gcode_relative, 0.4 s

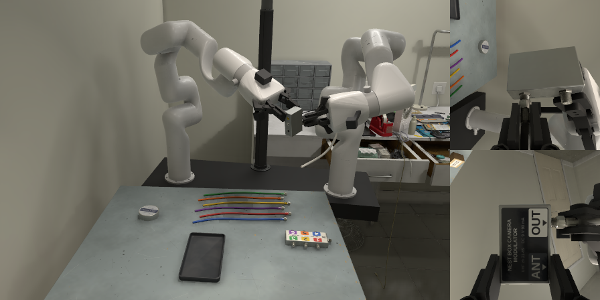R 430 100 373, 52 75 -40, -74 64 22, 44. L 400 174 338, 22 -94 -25, 8 -24 97, 8. Camera 1442 110 665, -91 -16 -38, -17 98 0

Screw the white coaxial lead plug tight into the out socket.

T1 G91 G1 X0.1 Y0.0 Z0.0 A0.0 B0.0 C0.0 S34.4
T2 G91 G1 X-4.8 Y-6.7 Z4.4 A40.9 B-25.0 C-20.4 S0.0
